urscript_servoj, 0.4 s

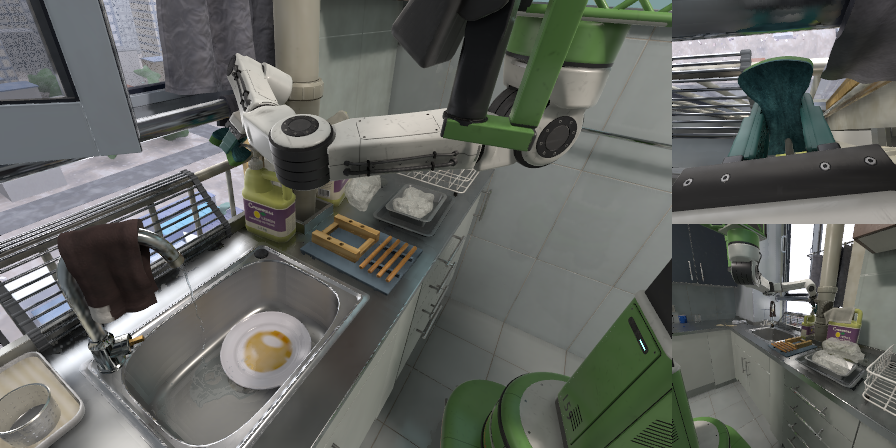R joints -32 82 79 85 -52 -72 134, 997 -120 423, 64 -7 -77, -11 -99 0, 36. Torso joints 468. Base. Camera 463 623 780, 24 -79 -57, -94 -32 6
servoj([-0.5626, 1.4224, 1.3708, 1.4791, -0.9108, -1.2506, 2.3347])
rq_move(158)
set_torso([0.468])
set_base([0.000, 0.000, 0.0000])

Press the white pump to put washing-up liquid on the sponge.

servoj([-0.5574, 1.4061, 1.3807, 1.4691, -0.8944, -1.2359, 2.3334])
rq_move(164)
set_base([0.000, 0.000, 0.0001])
